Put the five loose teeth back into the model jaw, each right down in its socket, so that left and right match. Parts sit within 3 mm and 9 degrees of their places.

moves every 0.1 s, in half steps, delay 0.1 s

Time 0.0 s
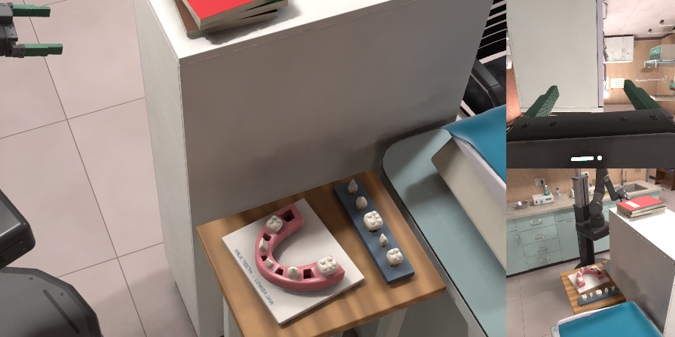C552 R403792560590530532465505593110e353693503

hold
B500497500
B500488500
B500476500
B500465500
B500455500
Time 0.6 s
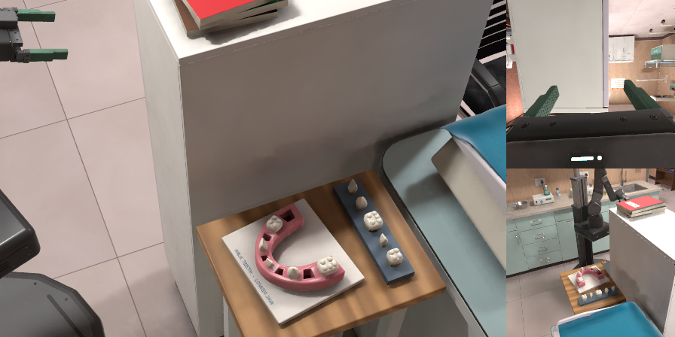C552 R408792555590530532465506593110e357693499

B500447500
B500440500
B500436500
B500435500
B500436500
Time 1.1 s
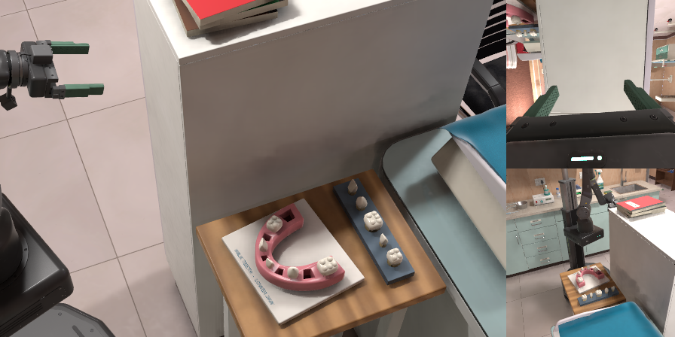C552 R429792531590530532465505593110e376693477

R500500500 B500438500
B500443500
B500450500
B500459500
B500469500
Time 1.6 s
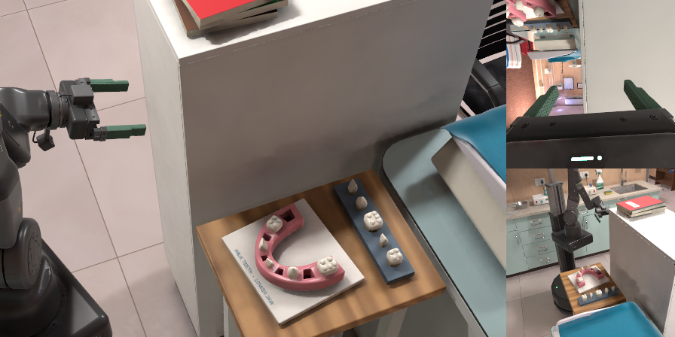C552 R448792510590530532465505593110e397693453

B500481500
B500492500
hold
hold
hold
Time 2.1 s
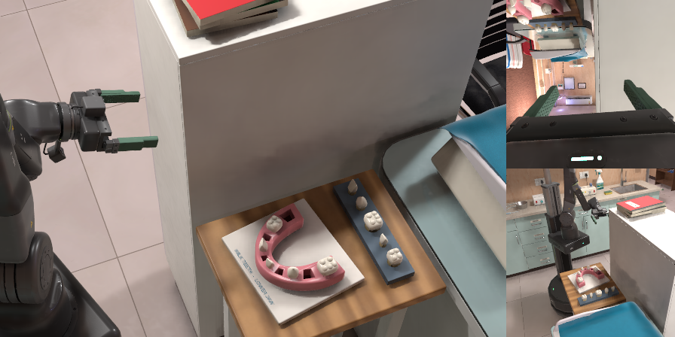C552 R454792503590530532464505593110e404693446

hold
R511502484489506504460
R521504468477510510460
R526510451469512520460
R530516440465512530500
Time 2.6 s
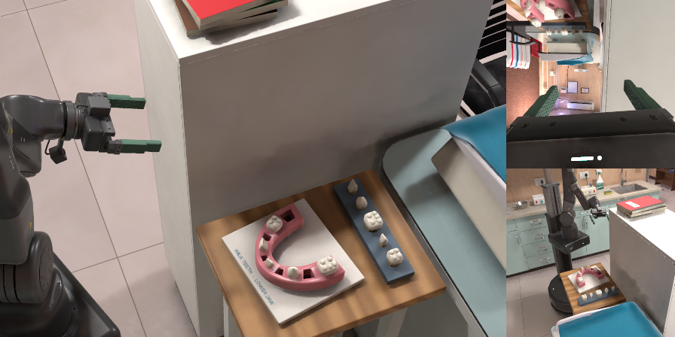C552 R456793500590535526468512594110e404693442

R537520433467512542460
R543520434476510549460
R559510441494510548466
R575500453513514542500
R590490470530520531500
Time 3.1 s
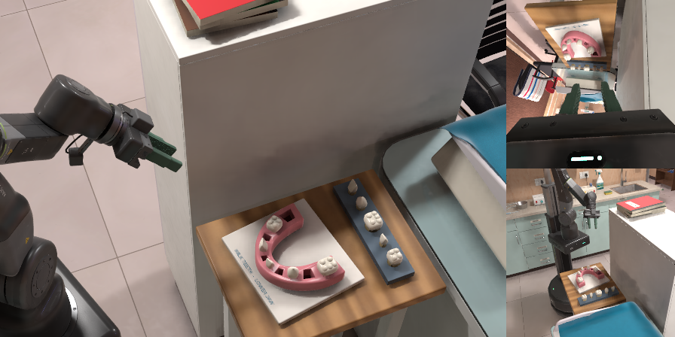C552 R470797482568573507470519593034e400692421

R600482489538524518500
R605486506541528511500
R605496520540532509500
R601512533535536512500
R594526541529538515500
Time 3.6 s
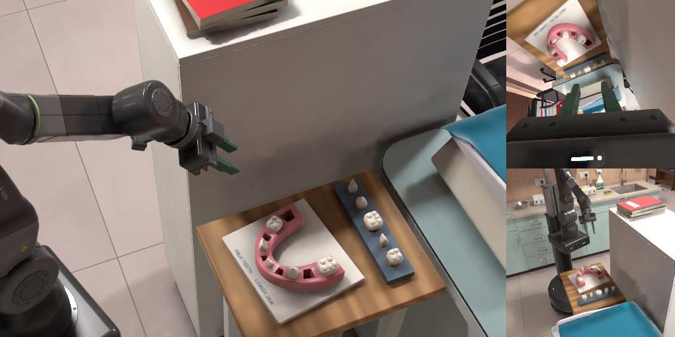C552 R494795482559579519489484598034e402692428

R589540544521538517500
R584548542516540520500
R580556539510542525500
R575562534507542527500
R573564532505540530500
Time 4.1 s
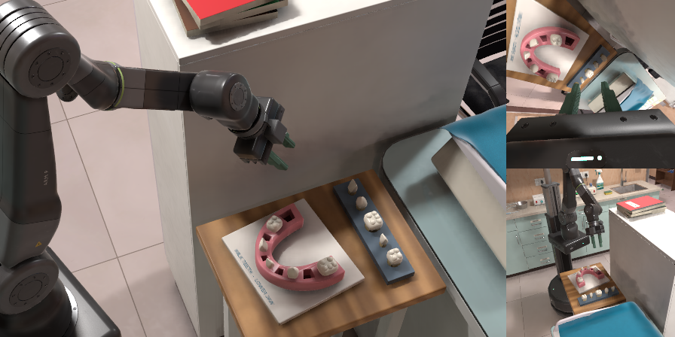C552 R520808494548587513534469589034e427697450

R573564532503540532500
R571564532504540534500
R567562535506538534500
R567560537505538530500
R566560539503538528500
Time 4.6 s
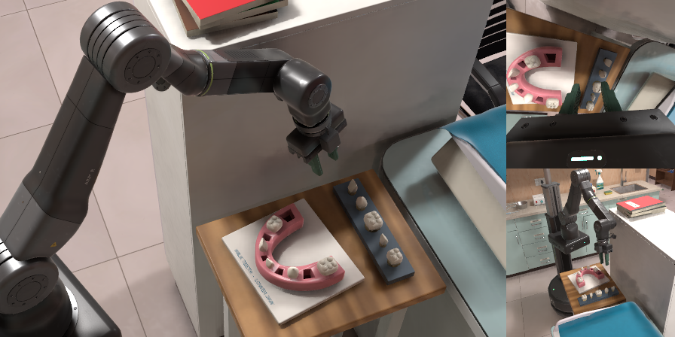C552 R539826503522598503572482567034e455713468

R559560538502536526500
R553556536502534522500
R541546527501528516500
R527534518500520510500
R514516508499510504500
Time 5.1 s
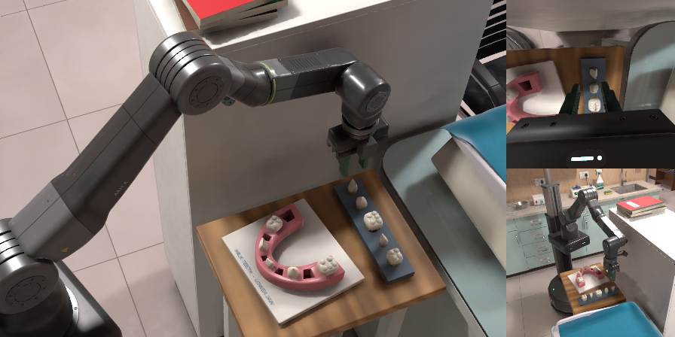C552 R554841513501600500591499542034e476738479

R503504504
R498498500500500500500
hold
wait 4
R496496499
hold
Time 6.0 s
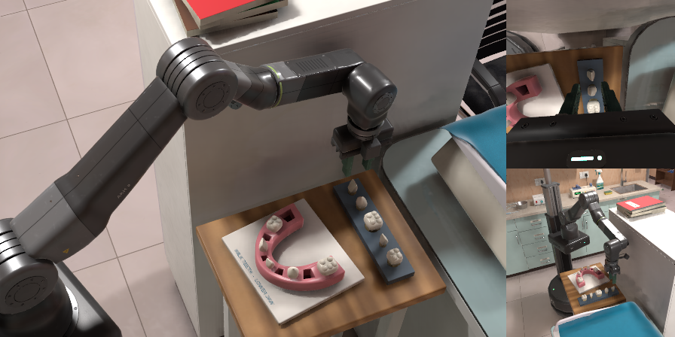C552 R555842513500600500592500540034e478742481

R498498500
hold
hold
R498516500
R498536500
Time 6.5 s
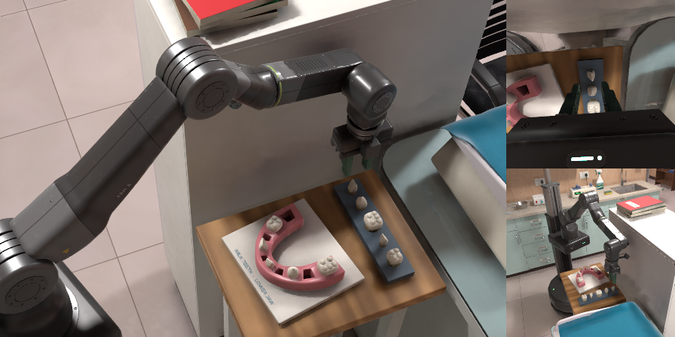C552 R555842513500600500592500540034e478742481

R498546500502502500500
R500542500
R500542500
R498540500
R498532500
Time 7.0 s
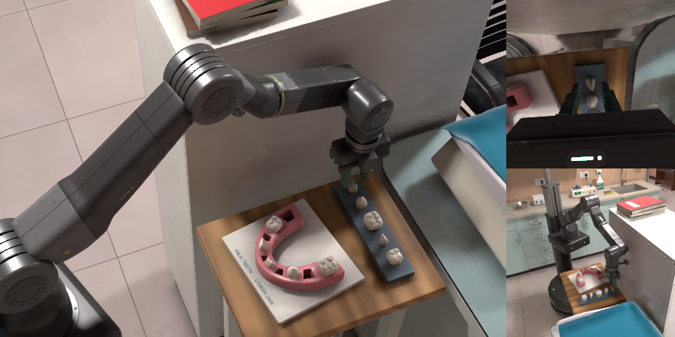C552 R555853514500600500592500539034e481747482

R498520498
R498510498
hold
hold
R498498500500500500466
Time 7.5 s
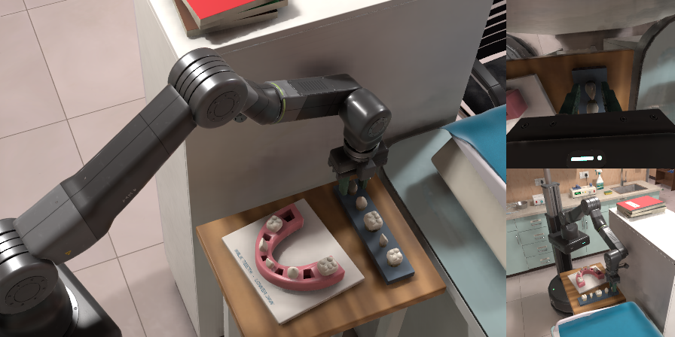C552 R555859514500600501592500539034e482750483

hold
hold
hold
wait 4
R498484498
R498468500
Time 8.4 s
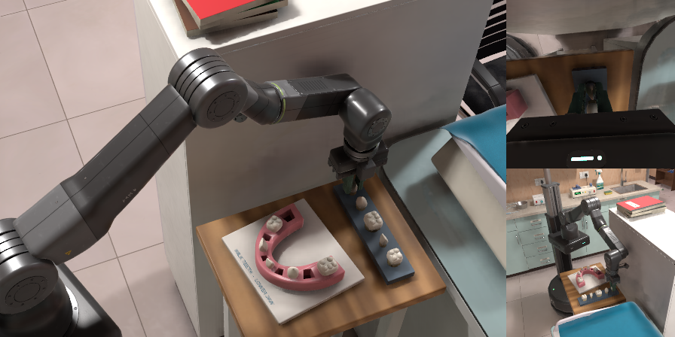C552 R555859514500600500592500539016e482750483

R498448500
R497434496500502500500
R489428486500516500500
R479434473498532500500
R471452460498550500500
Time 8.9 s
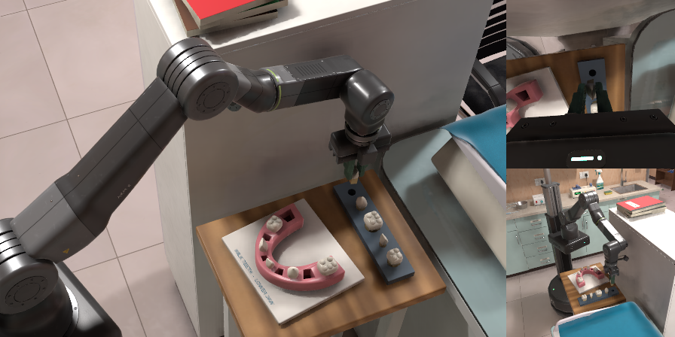C552 R554845512500600501594500534016e479742480

R463472450500564500500
R456486443500574500500
R453490437500580500500
R452494435500582500500
R450496436500582500500
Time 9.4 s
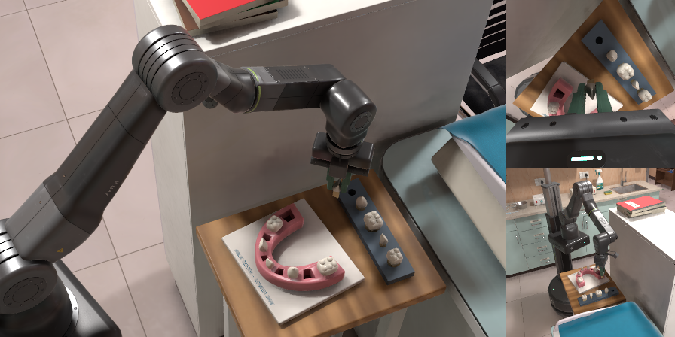C552 R543837497500600500594500466016e471728472

R451498437500582502500
R452498435500582502500
R452498435498582500500
R452498435498582500500
R451500437500582500500
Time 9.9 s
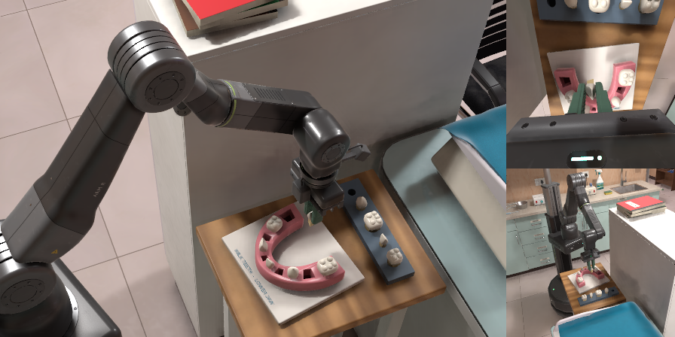C552 R530837479500600500543500410016e464717462

R451502437500582500500
R455504439500578500500
R460506446500570500500
R466508457500556502500
R474508468500542500500
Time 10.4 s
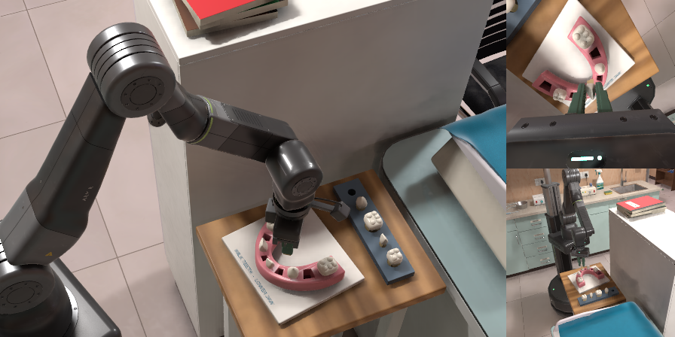C552 R519839463500600500474501403016e458711454

R485504482498522500500
hold
R498498500500500500500
hold
R498502498
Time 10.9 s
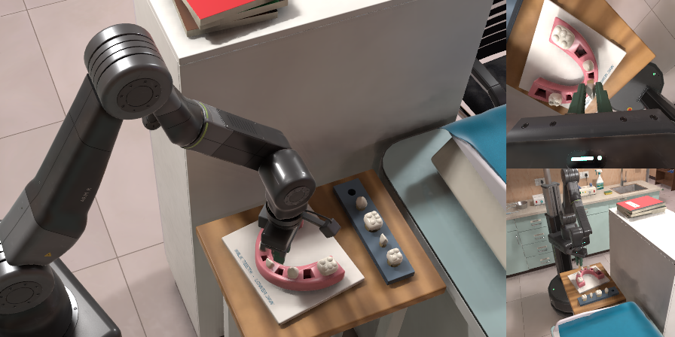C552 R516840460500600500460500408016e458710453

R498512498500502500500
R498524498500504500500
R498530498
R498530498
R498524498
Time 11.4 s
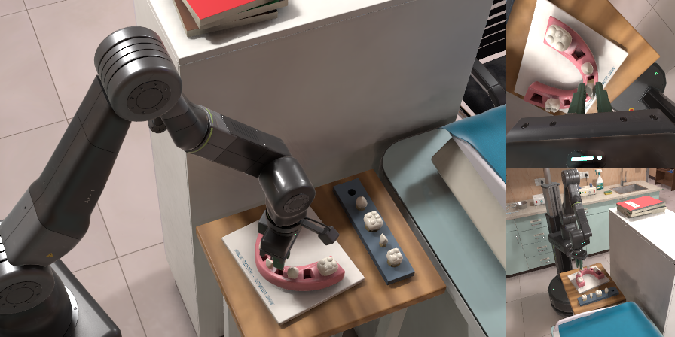C552 R516844460500600500459500409016e461712454

R498516500
R498512500
R498512500
R498514500
R498516500
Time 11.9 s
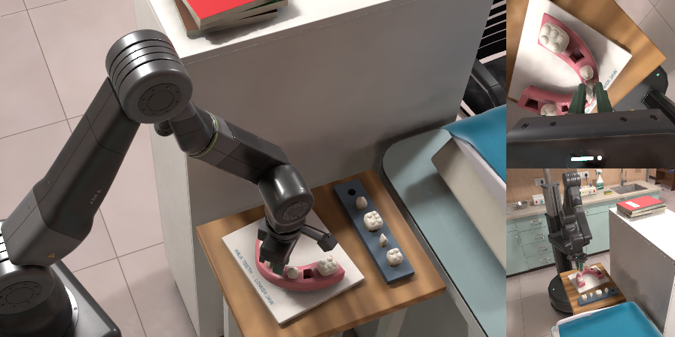C552 R516850460500600500459500409016e464715455

R500516498
R500514498
R500510500
R500506500
hold
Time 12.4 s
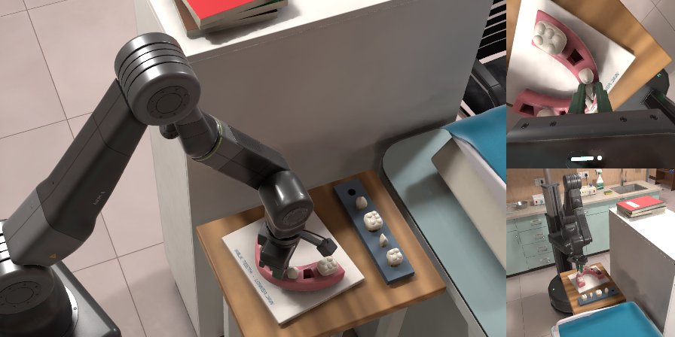C552 R516854460499600500459500409016e467717456

hold
R498502500500500498510
hold
hold
R500500500
hold
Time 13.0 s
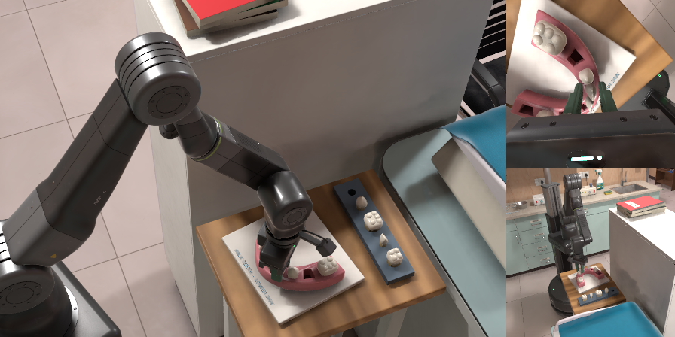C552 R516854460500600500459500409026e467717457

hold
hold
R498486498
R498470498
R496452499
R500446502500502500523
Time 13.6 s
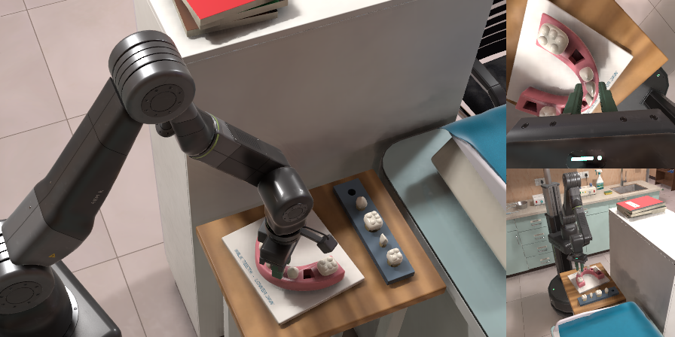C552 R516851460500600500459500409026e465715456

R512456510500506500500
R528474522500512500500
R546486533500520502500
R560492540500528502500
R569496547500532500500
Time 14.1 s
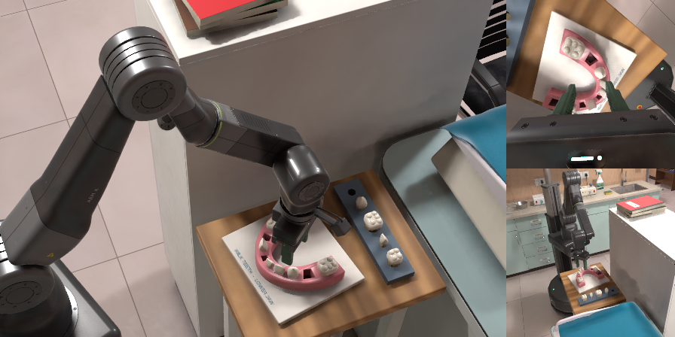C552 R524842465500600500448500414049e462713455

R574498550500534498500
R576498552500534498500
R576498552500534500500
R576502552502534500500
R576508550502534498500
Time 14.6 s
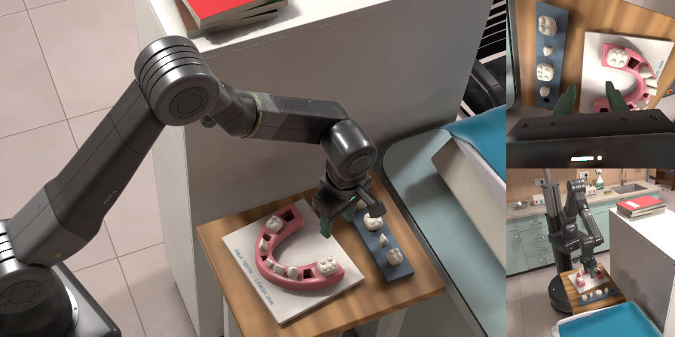C552 R543841478499600500426499433049e473724462

R571512549500532498500
R564516544500530500500
R551520536502524500500
R535522526502516498500
R517512513500508498500
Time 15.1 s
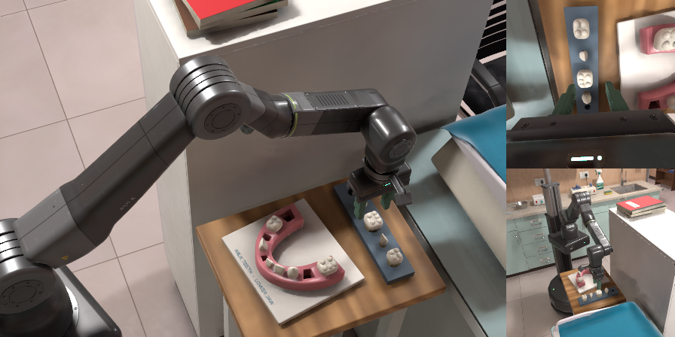C552 R562846491499600500409499458049e484741469

hold
R500498500
hold
R498502500
R498514498
